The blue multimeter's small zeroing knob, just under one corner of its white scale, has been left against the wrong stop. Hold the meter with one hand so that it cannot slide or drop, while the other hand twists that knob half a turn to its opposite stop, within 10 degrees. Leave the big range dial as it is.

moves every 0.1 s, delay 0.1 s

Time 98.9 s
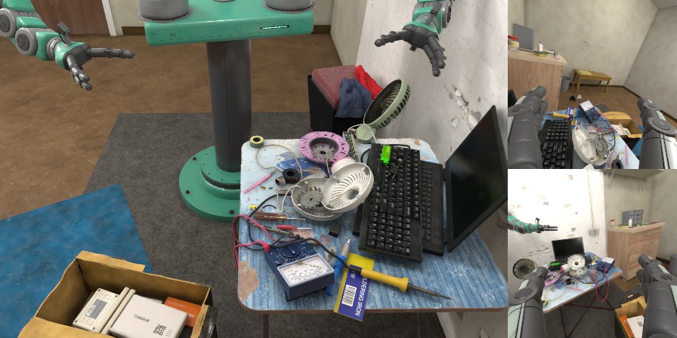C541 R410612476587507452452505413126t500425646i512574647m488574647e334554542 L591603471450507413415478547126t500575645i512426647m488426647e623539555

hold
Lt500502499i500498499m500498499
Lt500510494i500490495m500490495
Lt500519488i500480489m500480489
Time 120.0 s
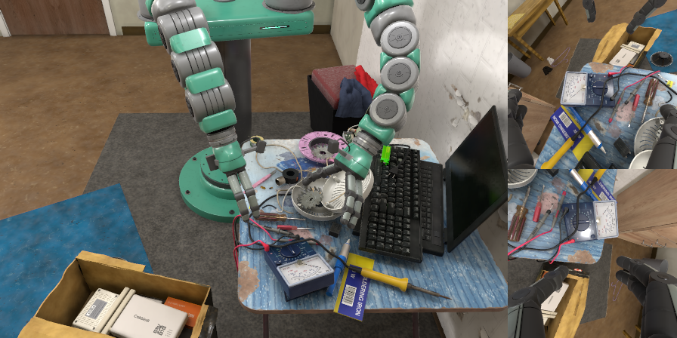C541 R494656400528586458523451416069t500456646i512542647m488542647e451562477 L537659405443571458468528591126t500598629i512402632m488404633e571569483

hold
hold
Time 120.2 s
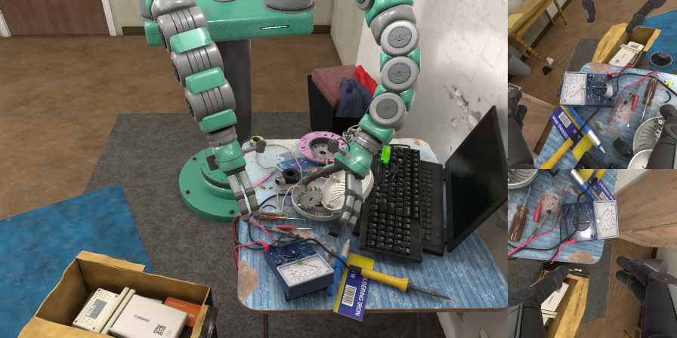C541 R494656401528586458523451416069t500456646i512542647m488542647e451562477 L537659405443571458468528591126t500598629i512402632m488404633e571569483

hold
hold
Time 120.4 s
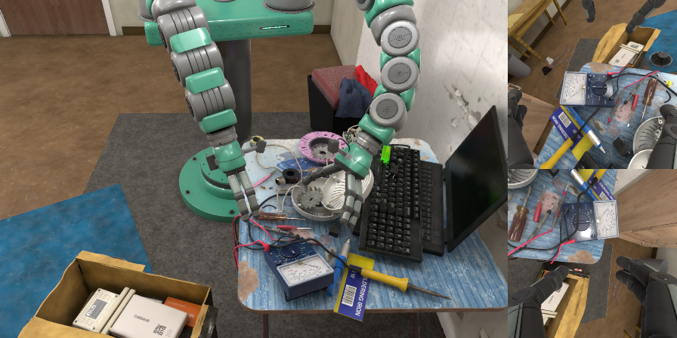C541 R494656401528586458523451416069t500456646i512542647m488542647e451562477 L537659405443571459468528591126t500598629i512402632m488404633e571569483

hold
hold
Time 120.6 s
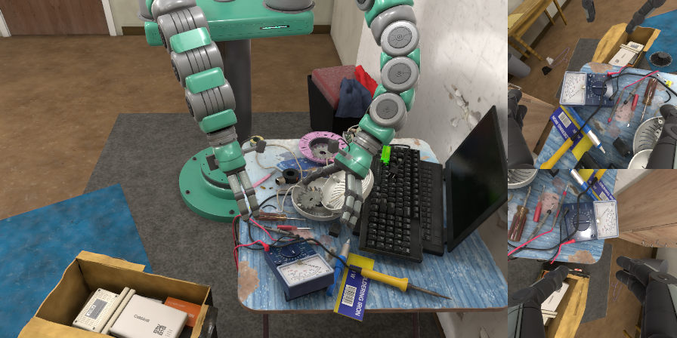C541 R494656401528586458523451416069t500456646i512542647m488542647e451562477 L537659405443571459468528591126t500598629i512402632m488404633e571569483

hold
hold
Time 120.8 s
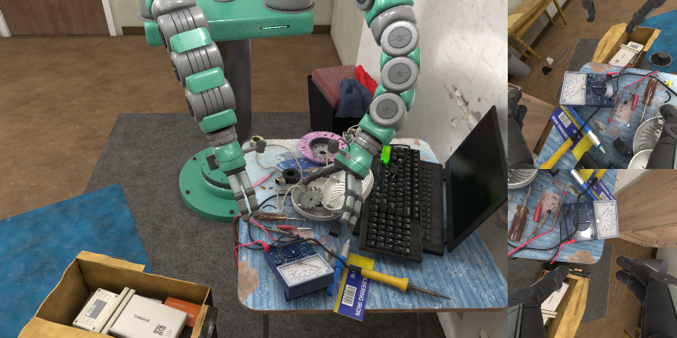C541 R494656401528586458523451416069t500456646i512542647m488542647e451562477 L537659405443571459468528591126t500598629i512402632m488404633e571569483

hold
hold
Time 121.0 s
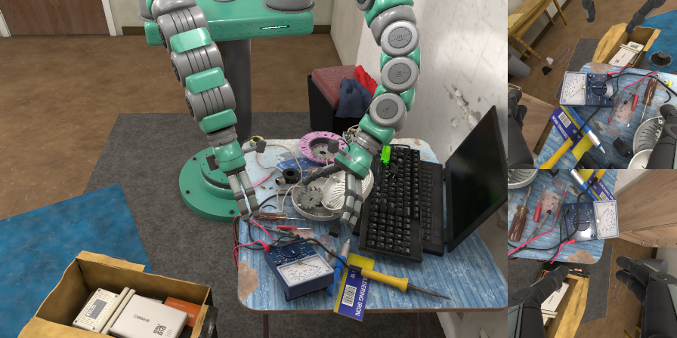C541 R494656401528586458523451416069t500456646i512542647m488542647e451562477 L537659405443571459468528591126t500598629i512402632m488404633e571569483

done
